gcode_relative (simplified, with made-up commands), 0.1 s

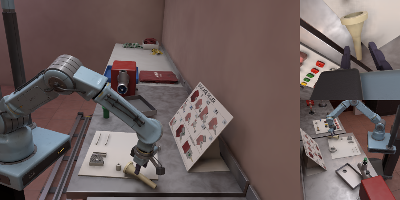R 602 54 884, -20 5 -98, 24 97 0, 42. Base. Camera 843 -627 1487, -28 88 -39, 94 33 7

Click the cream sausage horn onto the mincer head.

G91 G1 X-2.2 Y3.0 Z-9.1 A-0.3 B-0.1 C-0.3 S36.5
